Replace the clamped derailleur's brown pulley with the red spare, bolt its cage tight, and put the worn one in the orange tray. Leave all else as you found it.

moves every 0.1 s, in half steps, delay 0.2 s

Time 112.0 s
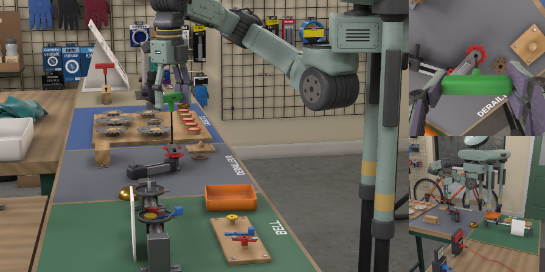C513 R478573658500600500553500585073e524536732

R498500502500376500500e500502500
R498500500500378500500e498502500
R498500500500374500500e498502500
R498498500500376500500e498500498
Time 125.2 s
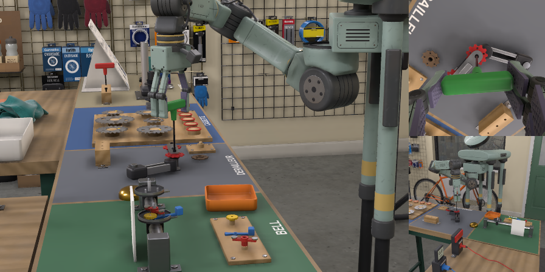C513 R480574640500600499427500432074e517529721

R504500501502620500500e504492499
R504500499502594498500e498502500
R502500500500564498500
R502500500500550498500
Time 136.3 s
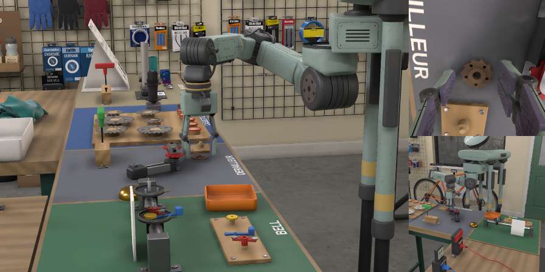C513 R495606664501600500403501477055e536551744

hold
R500500500500500502479
hold
R500500500500500500500
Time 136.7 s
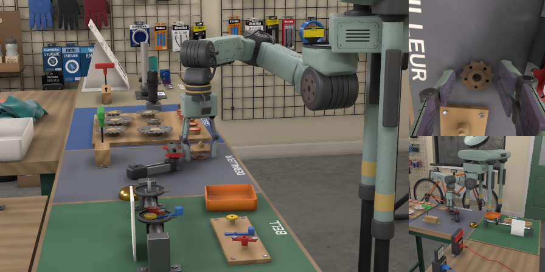C513 R495607664500600500403500477055e536551744

hold
hold
hold
hold
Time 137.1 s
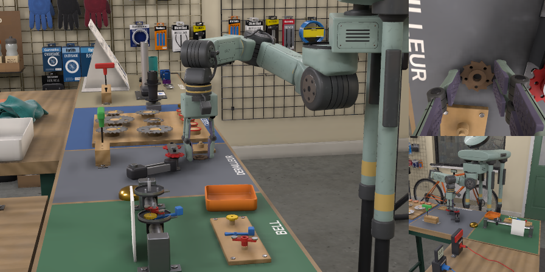C513 R495607664500600500403500477043e536551744

hold
R500492500
R500480500
R500466500
R500454500
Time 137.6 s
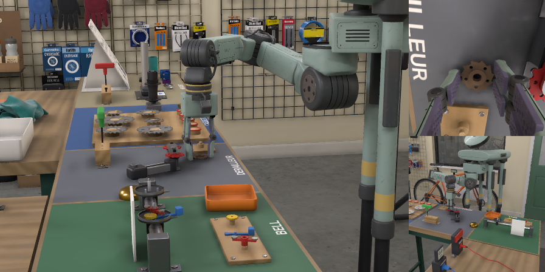C513 R495606664500600500403500477042e536551744

R501442494
R504434483500502500500
R507444461500504500500
R512458438500506500500
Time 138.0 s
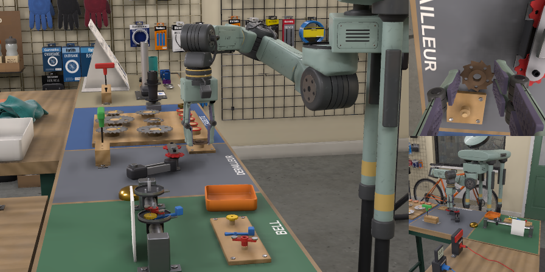C513 R495595663500600500403500478042e537547743

R516478411500506500500
R519492392500506500500
R524500380500506498500e412468415
R525500373498506498500e402490404
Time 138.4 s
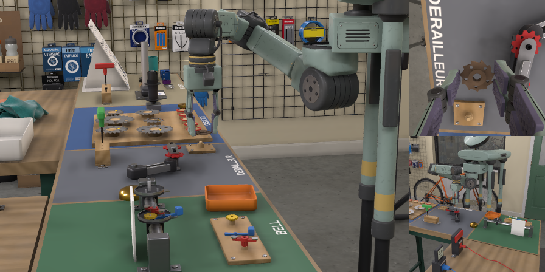C513 R498588648500600501402500482042e528537735

R525500371498506500500e400502393
R523502376498506500500e409510385
R525502373498506500500e425500377
R525502373498506500500e432512372
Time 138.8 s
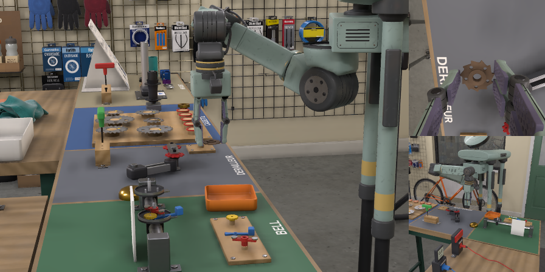C513 R502588622500600501401500486042e509533715

R523500374498506500500e446510370
R522502378498506500500e464498374
R519506392498506502500e481490390
R518514411498506502500e481512408
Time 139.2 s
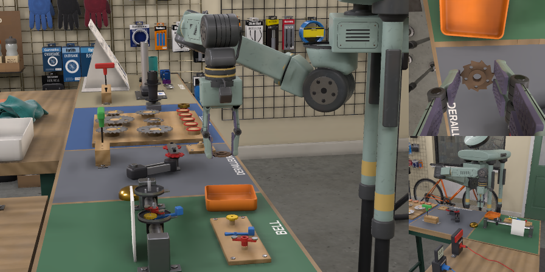C513 R507588596501600501400501490042e494534688

R511528436498506500500e479540432
R504538459498506500500e484538458
R503536479498506500500e491526481
R501524494
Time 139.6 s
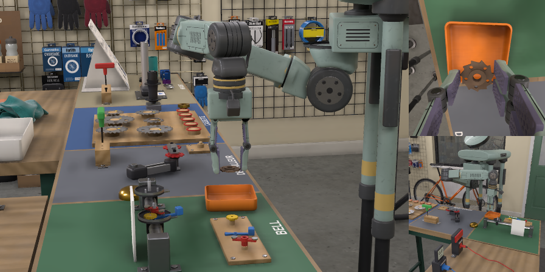C513 R511592579500600501400500494042e490536668

R500514500
hold
hold
hold
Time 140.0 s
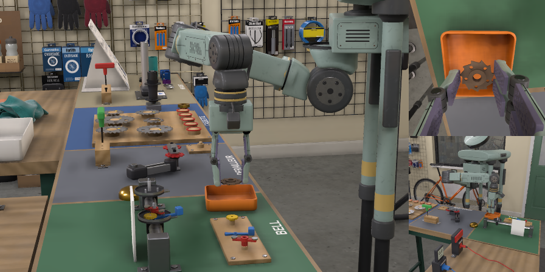C513 R511596578500600500400500497042e488540665

R499512496500502500500
R499522494500504500500
R499530494500504500500
R499530496
R499528496
